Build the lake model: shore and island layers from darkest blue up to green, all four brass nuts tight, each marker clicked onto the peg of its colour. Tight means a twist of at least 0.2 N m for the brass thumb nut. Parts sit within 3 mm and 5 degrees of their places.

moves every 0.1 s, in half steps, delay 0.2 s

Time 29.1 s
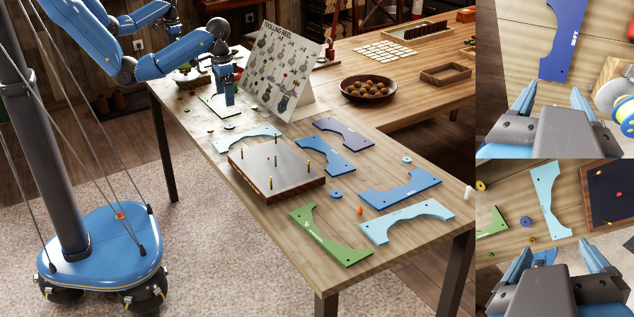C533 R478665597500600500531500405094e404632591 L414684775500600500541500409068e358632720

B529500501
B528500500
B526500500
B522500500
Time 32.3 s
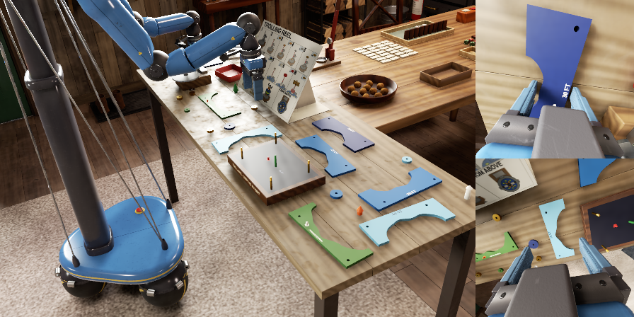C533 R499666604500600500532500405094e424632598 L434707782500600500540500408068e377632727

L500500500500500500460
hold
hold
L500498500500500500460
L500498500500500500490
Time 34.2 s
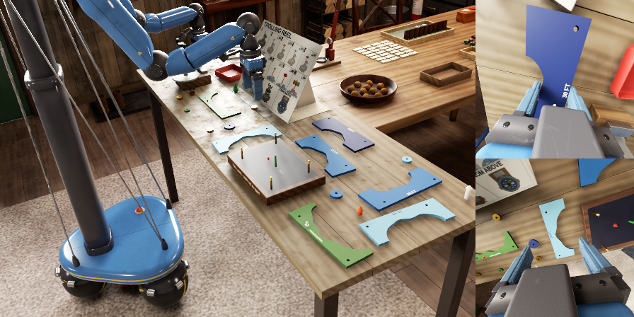C533 R499666604500600500532500405094e424632598 L446693780500600500556500417055e385628729

L587442490498466499500
L580442480498464499500
L570442466500464500500
L551444440500470500500
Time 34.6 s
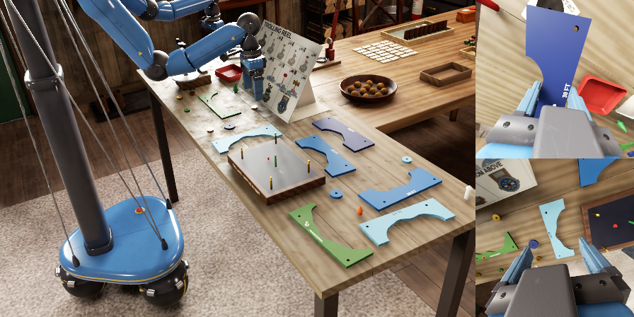C533 R500666605500600500532500405094e424632598 L466681778500600500576500435055e399616733

L530448418500474500500
L511458403500476500500
L500468398500478500500
L495482395
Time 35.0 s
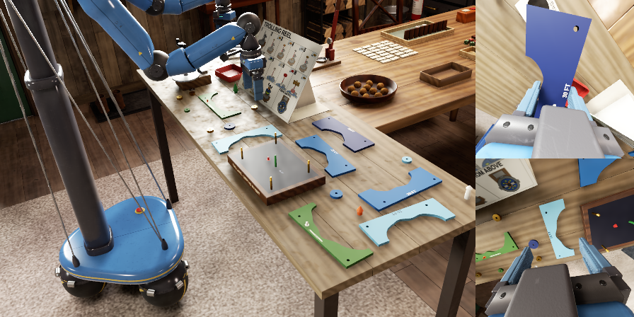C533 R499666605500600500532500405094e424632598 L474670764500600500587500451055e402617725

L493492395
L488502394
L486508393498502499500
L488510394498504499500
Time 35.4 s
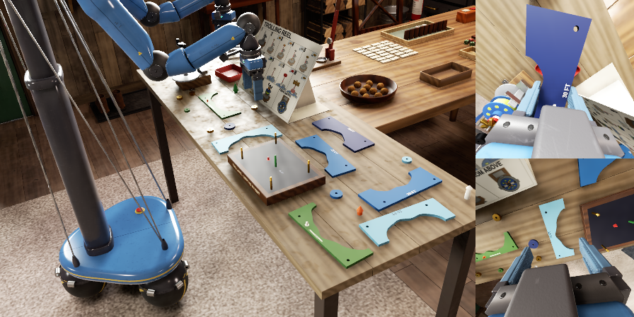C533 R499666604500600500532500405094e424632598 L473667741500600501591500458055e398625713

L486508393
L480510396499502502500
L470514403499504502500
L457516422500516500500
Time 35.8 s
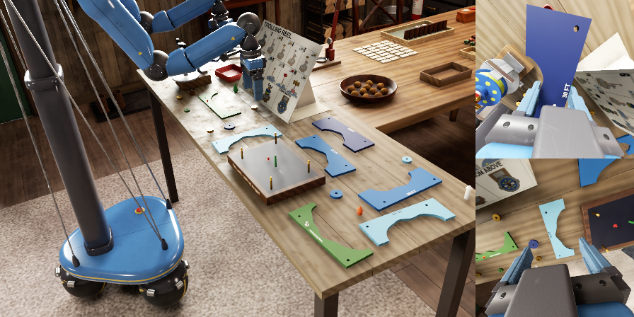C533 R499666604500600500532500405094e424632598 L470669717501600500590500456055e392630703

L448518442500526500500
L438520459499532502500
L431522469499536502500
L427522476500538500500
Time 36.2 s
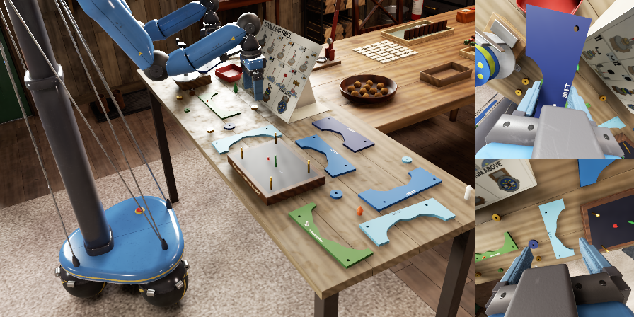C533 R499666604500600500532500405094e424632598 L458674700500600501581500441055e381636698

L424522479500536500500
L422522482499536502500
L423518485499536502500
L431512491500536500500
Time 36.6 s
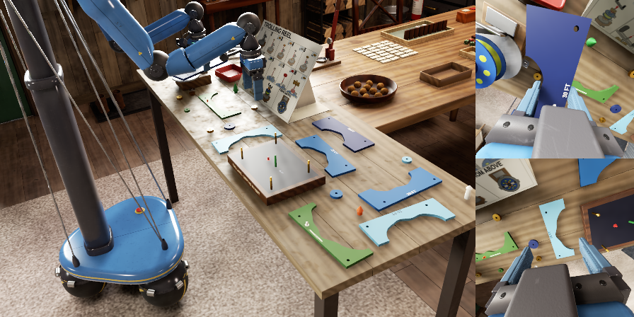C533 R499666605500600500532500405094e424632598 L444678696501600500564500423055e364642696

L441508498500536500500
L451506500500536500500
L460502501500536500500
L463500504502536501500
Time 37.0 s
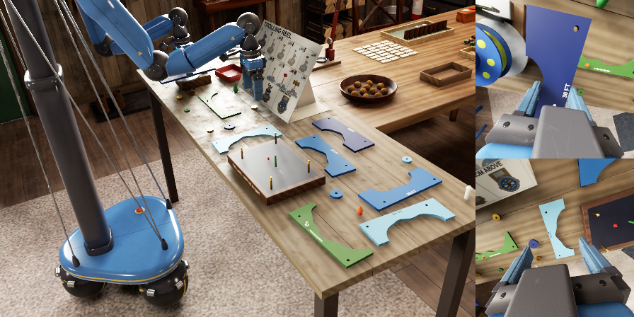C533 R499666604500600500532500405094e424632598 L429681694501600500540500408055e351643696

L462500505501536503500
L462498505499538502500
L464496507500536500500
L463496508500536500500
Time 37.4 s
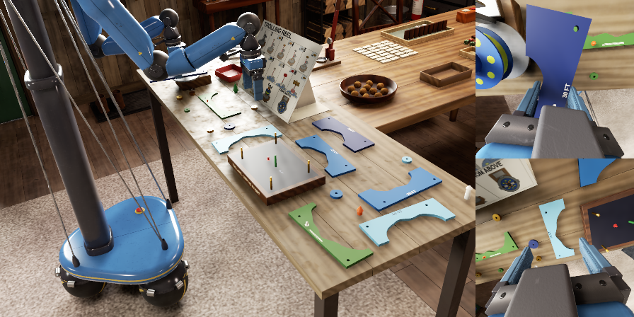C533 R499666604500600500532500405094e424632598 L421681695500600500512500401055e343644696

L462496510500536500500
L463496508500534500500
L465498508502532501500
L475498505502524501500
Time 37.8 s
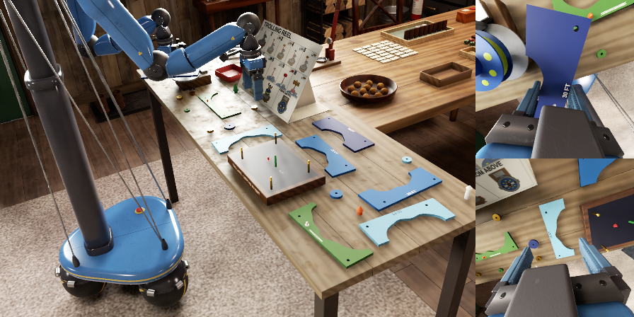C533 R499666604500600500532500405094e424632598 L412680697500600499484500401055e334643696

L485498504500516500500
L493498503500508500500
hold
hold
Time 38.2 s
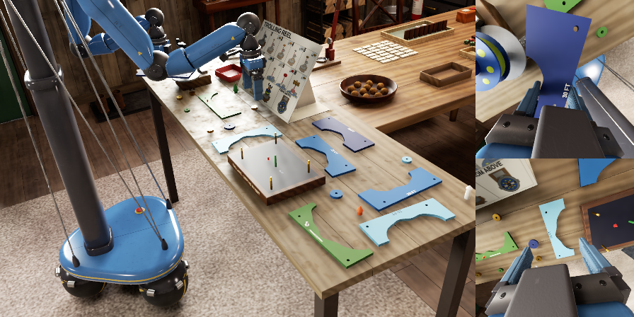C533 R499666604500600500532500405094e424632598 L408680698500600500468500405055e330642696

hold
B501500500
B502497499
B504491497
B507484494
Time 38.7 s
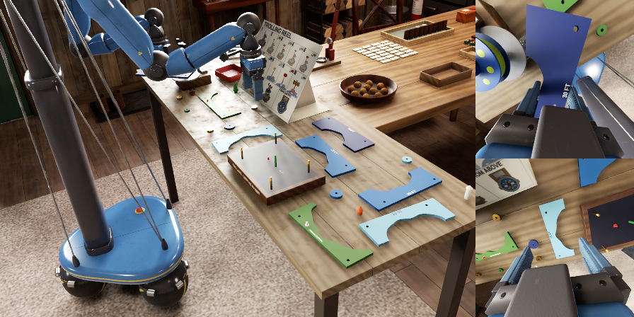C533 R500666604500600500531500405094e424632598 L408680698500600500468500405055e331642696

B510478491
B513472489
B515466487
B517461485
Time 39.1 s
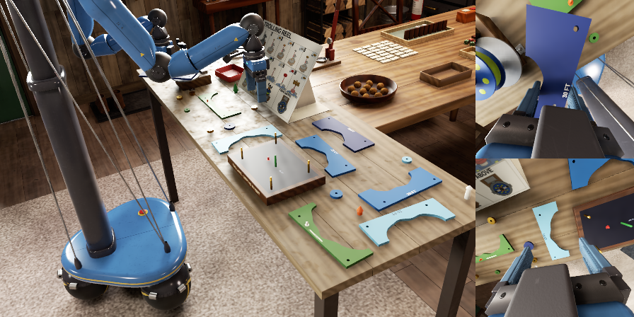C533 R504666595500600500530500404094e430632588 L415680690500600500466500406055e339642689

B519456483
B521451482
B523447480
B524444478
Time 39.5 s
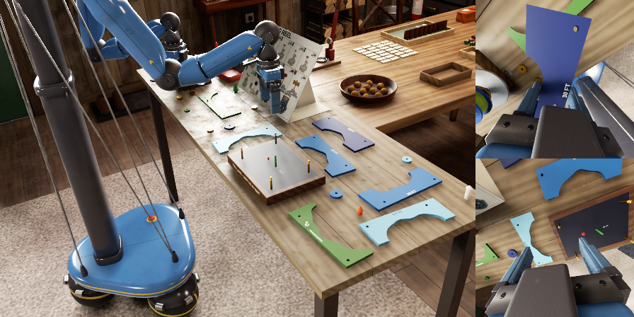C533 R515666572500600500525500403094e441632568 L430680672500600500461500408055e356642673

B526441477
B527438477
B528436476
B527435475
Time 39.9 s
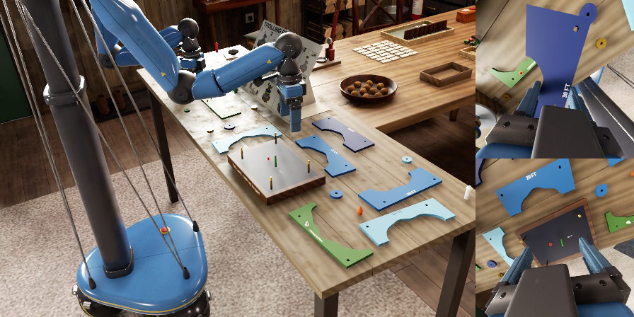C533 R529666540500600500518500402094e455632540 L451680645500600500455500411055e377642650

B527435475
B528435476
B528436476
B527438476
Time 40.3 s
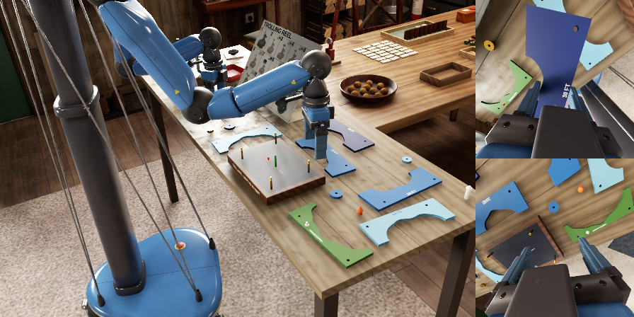C533 R541666502500600500511500401094e467632508 L472680613500600500448500414055e398642624

B526440477
B525443478
B523446479
B521450481
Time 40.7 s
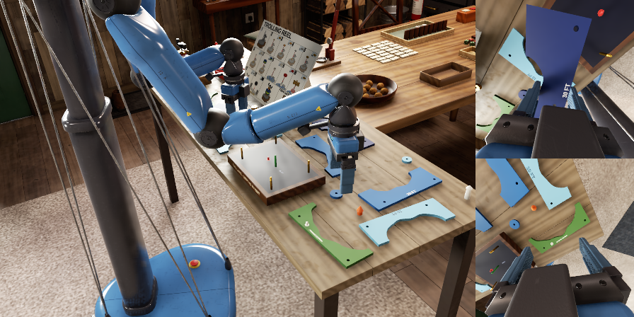C533 R551666465500600500503500400094e477632477 L489680581500600500442500418055e416642598

L496498502 B520454483
B518459484
B516464486
B513470488
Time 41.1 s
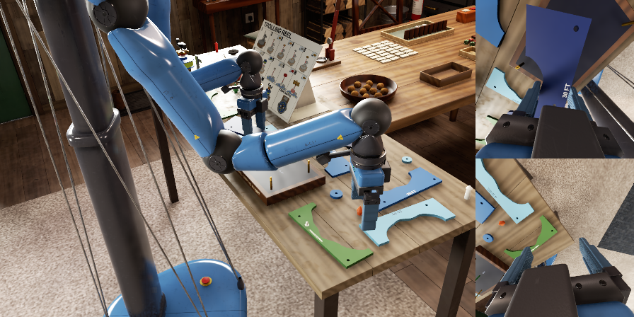C533 R556666433500600500497500400094e483632453 L502680552500600500437500422055e429642577

B511476491
B508483493
B505489496
B502495498
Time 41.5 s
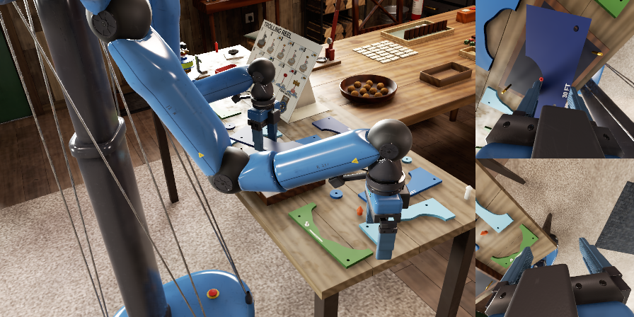C533 R558666418500600500494500400094e485632440 L507680539500600500435500424055e435642566

hold
hold
hold
hold
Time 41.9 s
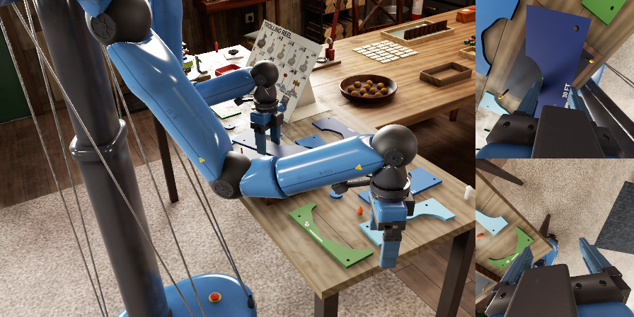C533 R558666416500600500494500400094e485632438 L508680537500600500435500424055e436642564

hold
hold
hold
hold
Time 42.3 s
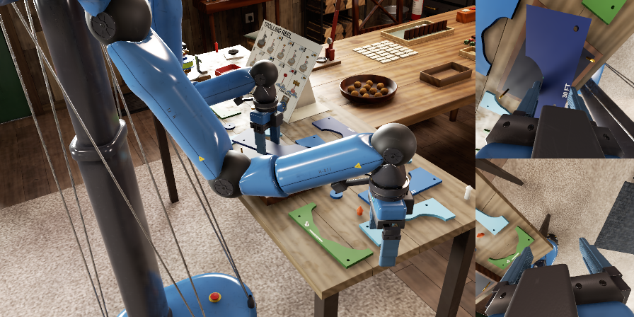C533 R558666416500600500494500400094e485632438 L508680537500600500435500424055e436642564

hold
hold
L496500499500506500500
L490502500500512500500
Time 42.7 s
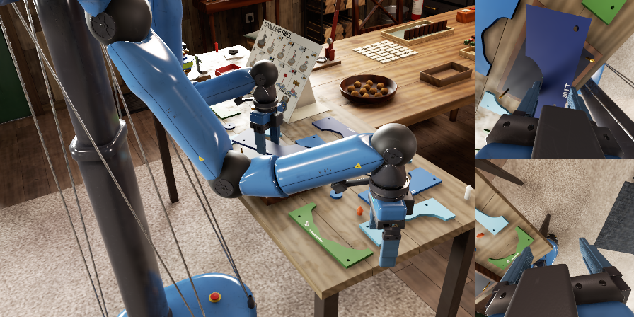C533 R558666416500600500494500400094e485632438 L508680537500600500435500424055e436642564

L484504501500520500500
L481506504500526500500
L478508504500530500500
L478508504500530500500
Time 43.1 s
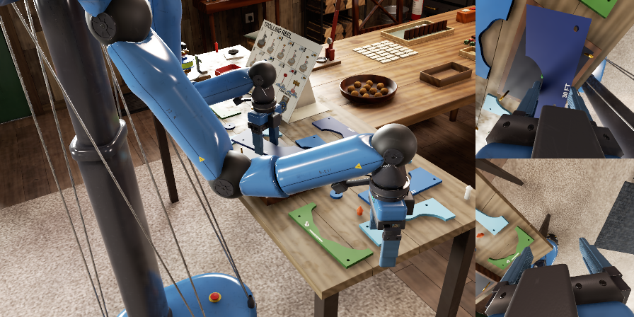C533 R558666416500600500494500400094e485632438 L505681537500600500426500433055e433642566

L478510504500528500500
L482510502500526500500
L484512501500518500500
L489514502500510500500
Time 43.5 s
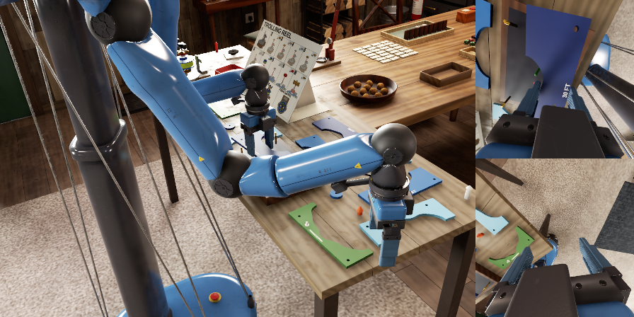C533 R558666416500600500494500400094e485632438 L500683538500600500412500453055e428640568

L492512502
L497506501
L500502500
hold
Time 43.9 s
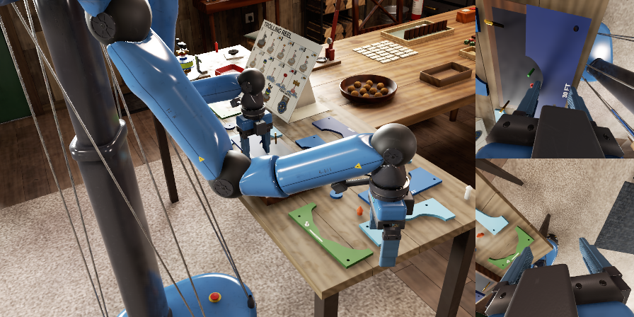C533 R558666416500600500494500400094e485632438 L498686538500600500410500457055e426640569

hold
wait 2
L501504498500502500500
L501510498
L501514498
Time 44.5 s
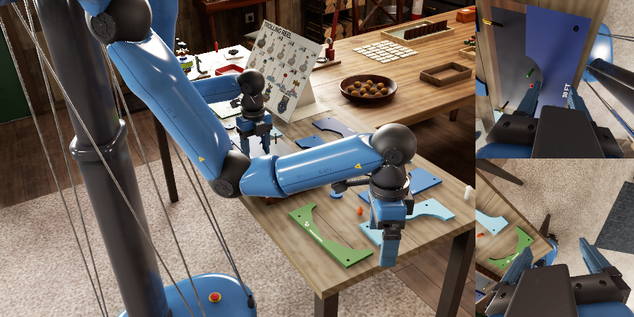C533 R558666416500600500494500400094e485632438 L498686538500600500410500457055e426640569

L498514499
L500514500
L500516500
L500522500
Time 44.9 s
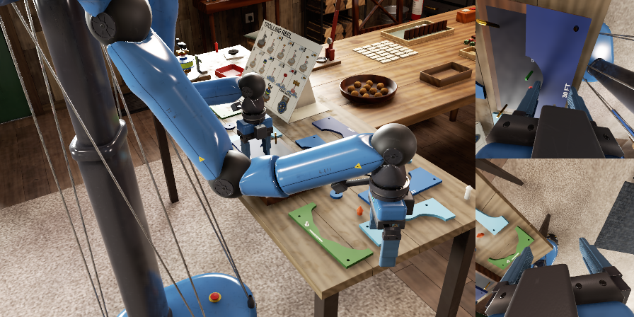C533 R558666416500600500494500400094e485632438 L499689538500600500409500457055e426640569

L500526500
L500526500
L500524500
L497522501
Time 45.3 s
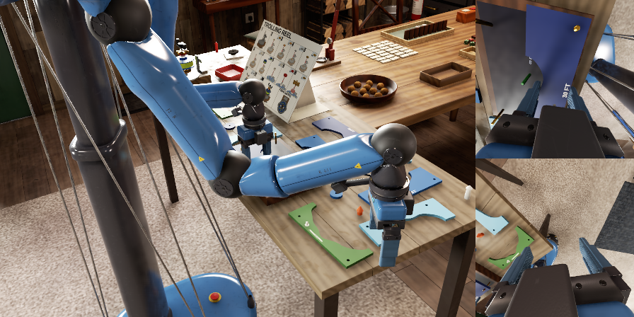C533 R558666416500600500494500400094e485632438 L499694538500600500409500457055e426640569

L497518501
L500510500
hold
hold
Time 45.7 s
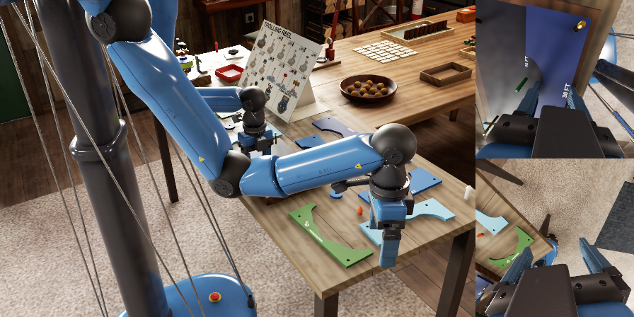C533 R558666416500600500494500400094e485632438 L499699538500600500410500457055e425640570

L500500500500500500514
L500500500500500500509
hold
hold
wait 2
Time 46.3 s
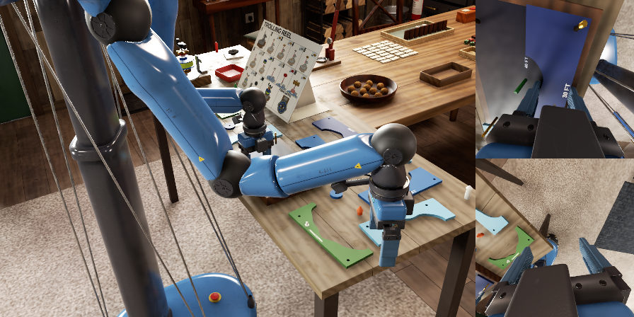C533 R558666416500600500494500400094e485632438 L499699538500600500409500457065e425640570

L500496500
L500482500
L500464500
L500444500
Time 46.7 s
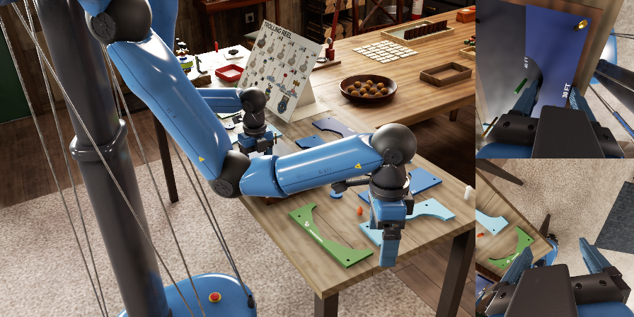C533 R558666416500600500494500400094e485632438 L499698538500600500409500457064e425640569

L500432500
L507444505
L519462515500500500497
L542484531
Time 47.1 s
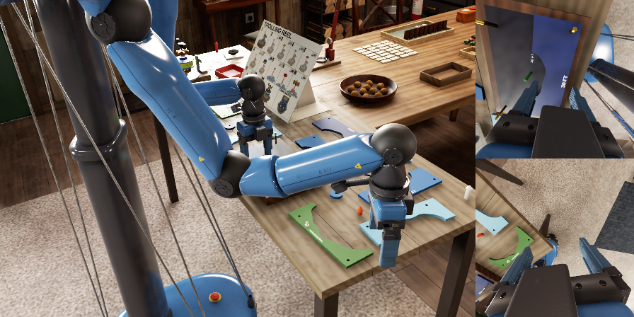C533 R558666416500600500494500400094e485632438 L499686538500600500409500457064e426640569

L565502547
L578510559502498501500
L583512563
L585512564501498498500
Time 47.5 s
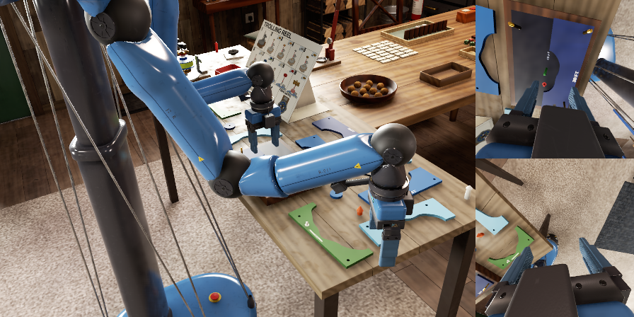C533 R558666416500600500494500400094e485632438 L510683546500600499410499457061e435642561

L586512565
L584512565
L584510565503498499500
L586510565
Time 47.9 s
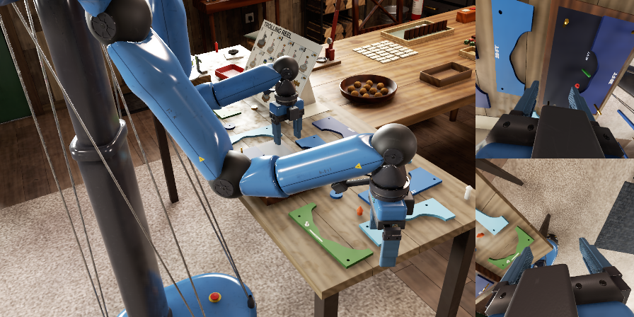C533 R558666416500600500494500400094e485632438 L528686560500600499410499456061e452644559

L588512563
L586512562501498498500
L585512564
L585512564
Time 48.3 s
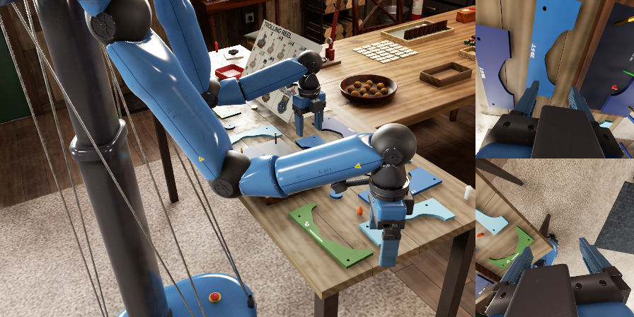C533 R558666416500600500494500400094e485632438 L547689575499600500411499455061e471641563

L585510564
L585512564501498498500
L581514559
L563516546
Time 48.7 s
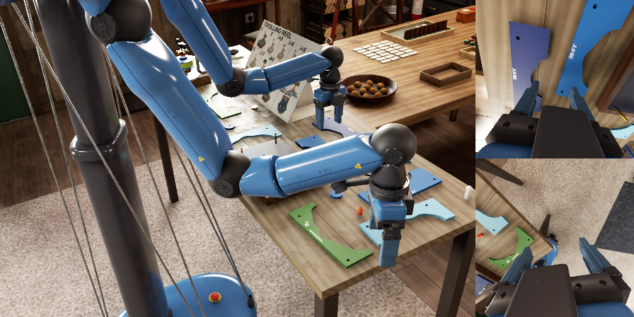C533 R558666416500600500494500400094e485632438 L565691589500600500411499454061e491633570

L543518532
L523514516
L508508503
hold
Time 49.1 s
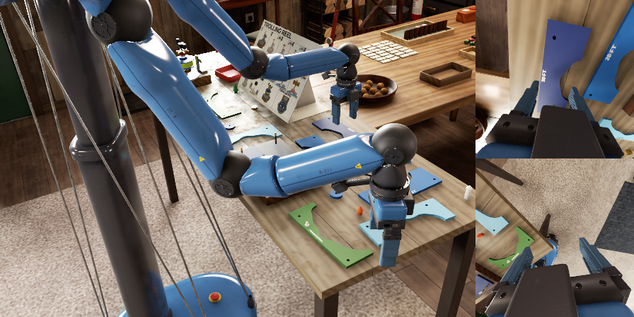C533 R558666416500600500494500400094e485632438 L578696599500600500411500454061e502625575

hold
hold
hold
hold
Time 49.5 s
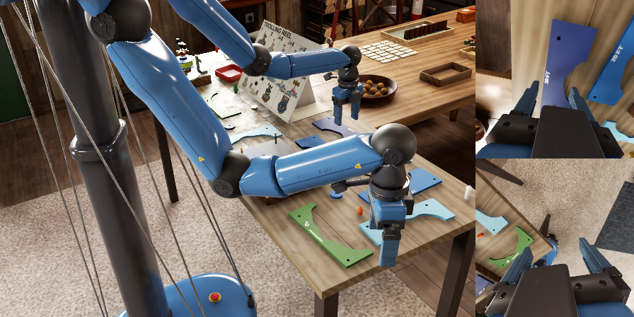C533 R558666416500600500494500400094e485632438 L578696598500600500411500454061e502625575

L500516500
L498530499
L500540500
L500542500
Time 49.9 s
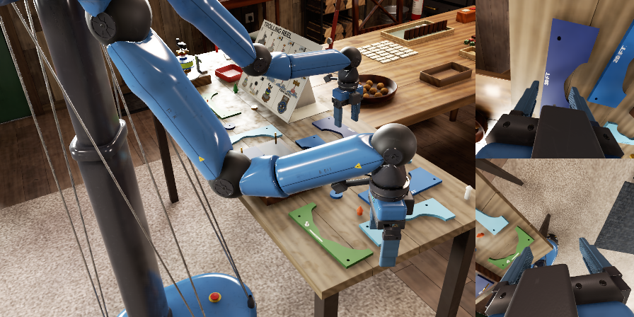C533 R558666416500600500494500400094e485632438 L578700598500600500411500454061e503625575

L500532500
L500520500
hold
hold
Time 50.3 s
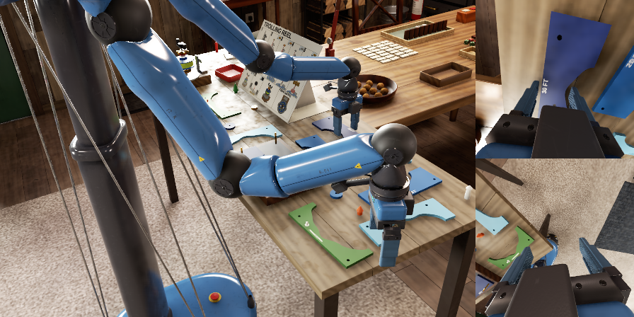C533 R558666416500600500494500400094e485632438 L578707598500600500411500454061e505622576

L500498500500498500460
L500500500500498500460
L500500500500500500460
hold
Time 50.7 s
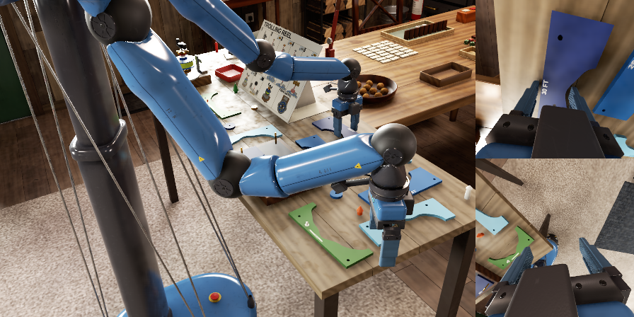C533 R558666416500600500494500400094e485632438 L578707598500600500412500453061e506622576

hold
L500500500500500500460
L500500500500500500490
L500500500500500500490
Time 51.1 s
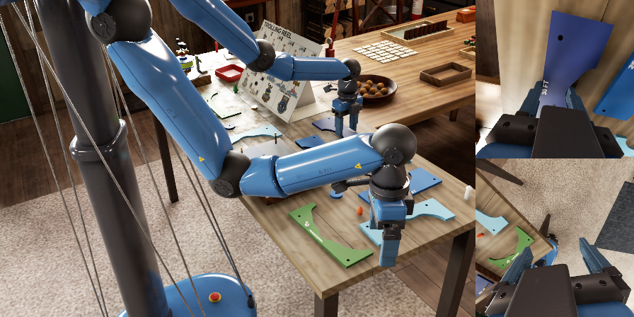C533 R558666416500600500494500400094e485632438 L578707598500600500412500453050e506622576

L500500500500500500490
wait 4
L497484498
L490468493
L469460474
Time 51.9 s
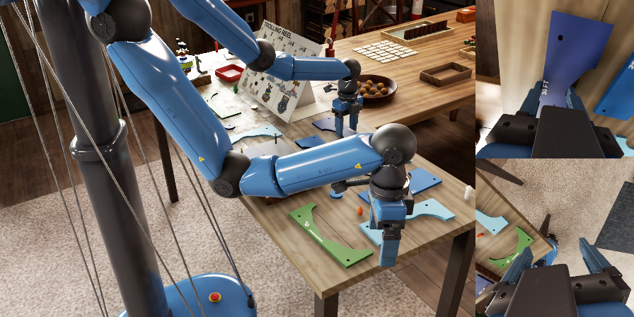C533 R558666416500600500494500400094e485632438 L578706598500600500412500453050e505623576

L447458454500502500500
L432458440
L426458434
L425462433499502502500
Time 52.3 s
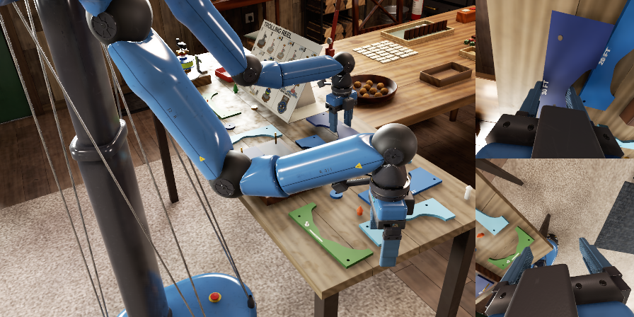C533 R558666416500600500494500400094e485632438 L568697589501600500411501454050e490633569

L425466433
L423468432
L423468432499502502500
L421472431
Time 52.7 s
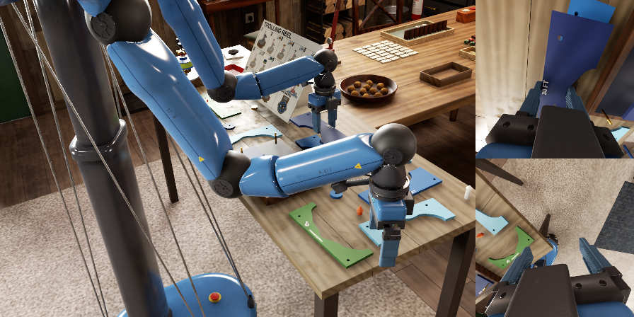C533 R558666416500600500494500400094e485632438 L551689574501600500411501455050e472641562

L421476431
L421482431499502502500
L425490433
L440504446
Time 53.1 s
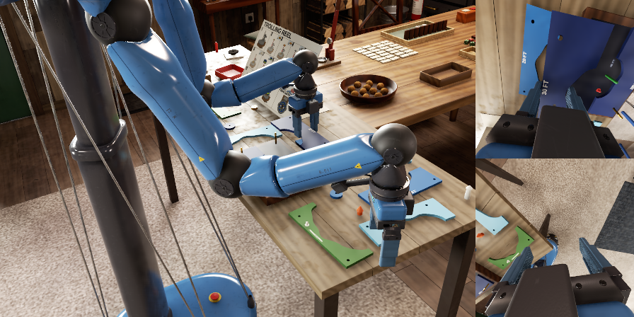C533 R558666416500600500494500400094e485632438 L532683557501600500410501456050e456643559

L459514464
L481514482
L495510494
hold
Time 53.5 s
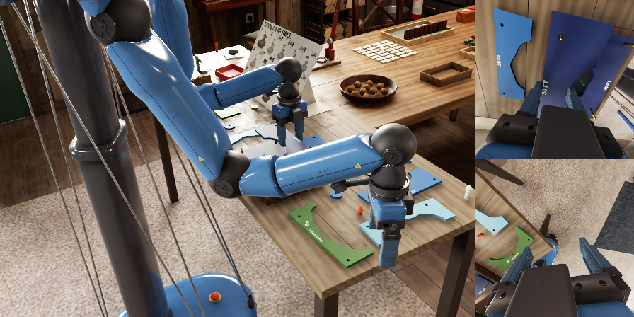C533 R558666416500600500494500400094e485632438 L525685551500600500410500456050e447644559

hold
hold
hold
hold
L502504501
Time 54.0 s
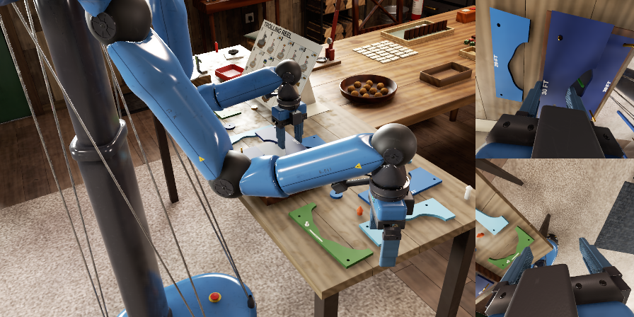C533 R558666416500600500494500400094e485632438 L525686550500600500410500456050e447644559

L502510501
L500512500
L500512500
L500514500
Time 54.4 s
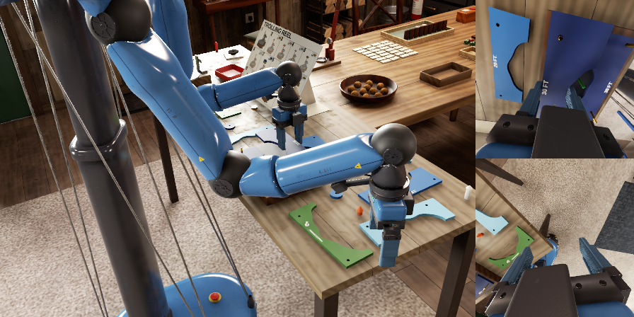C533 R558666416500600500494500400094e485632438 L525688551500600500410500456050e447644559

L500518500
L500522500
L498524499
L500526500
